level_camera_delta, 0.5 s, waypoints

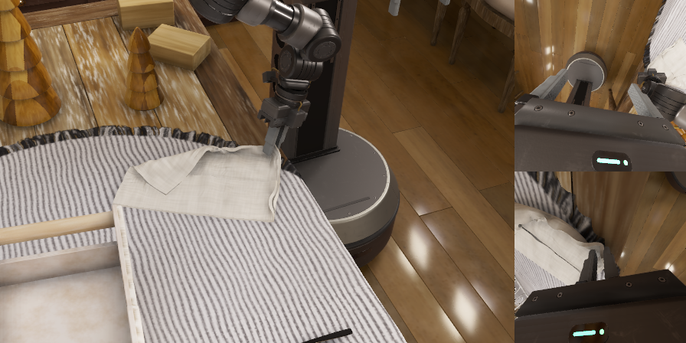R 66 1013 1167, -25 95 -21, 69 33 65, 13. L 345 686 1238, 0 100 0, -92 0 -40, 110. Camera 1037, 2 68 73, 100 -3 0

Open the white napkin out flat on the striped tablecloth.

R507499502500500500509 L500500500
